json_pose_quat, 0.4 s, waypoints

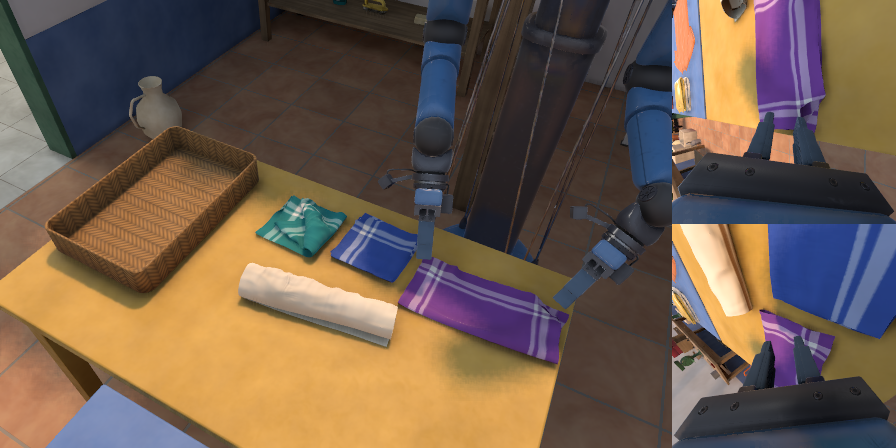R 455 -76 61, 59 27 -76, -74 -18 -65, 29. L 434 190 62, 58 -34 -74, -73 18 -66, 29. Base. Camera 1108 68 810, -61 -32 -72, -48 88 2
{"right": {"position": [0.455, -0.076, 0.061], "rotation": [0.306, -0.749, 0.563, -0.167], "gripper": 0.029}, "left": {"position": [0.434, 0.190, 0.062], "rotation": [0.143, -0.547, 0.755, -0.332], "gripper": 0.029}, "base": [0.000, 0.000, 0.000]}

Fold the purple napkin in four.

{"right": {"position": [0.497, -0.051, 0.073], "rotation": [0.228, -0.872, 0.414, -0.125], "gripper": 0.034}, "left": {"position": [0.430, 0.153, 0.069], "rotation": [0.143, -0.398, 0.875, -0.237], "gripper": 0.034}}
